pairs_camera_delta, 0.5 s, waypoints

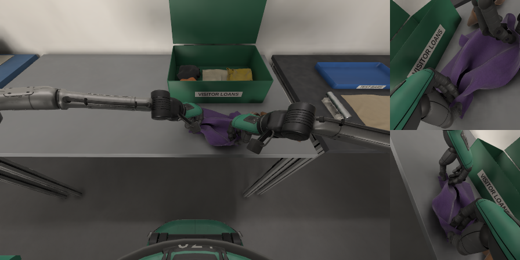R 141 38 511, -1 59 80, -59 -65 48, 0, tips 17 42 122, 21 58 125, 4 57 125, -13 53 121, -28 55 110. L -4 -11 578, 2 56 83, -66 63 -41, 6, tips 16 -40 121, 21 -59 123, 4 -62 124, -13 -61 122, -28 -63 109. Base. Head 0 46. Camera 473, 0 -59 -81

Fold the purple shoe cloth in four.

R: position x=+0 y=+0 z=+0 grip=-1 thumb thumb_x=+0 thumb_y=+7 thumb_z=-2 index index_x=-1 index_y=-7 index_z=-3 middle middle_x=+0 middle_y=-3 middle_z=-1 ring ring_x=+0 ring_y=+1 ring_z=+0 little little_x=+0 little_y=+0 little_z=+0 | L: position x=+3 y=-2 z=+2 rotation rx=+0.5 ry=+0.0 rz=+0.0 grip=-6 thumb thumb_x=+0 thumb_y=-4 thumb_z=-1 index index_x=+0 index_y=+3 index_z=+0 middle middle_x=+0 middle_y=+3 middle_z=+0 ring ring_x=+0 ring_y=+4 ring_z=+0 little little_x=+0 little_y=+3 little_z=+0 | base forward=+0 left=+0 turn_left=+0.0 | head pan=+0.0 tilt=-0.1
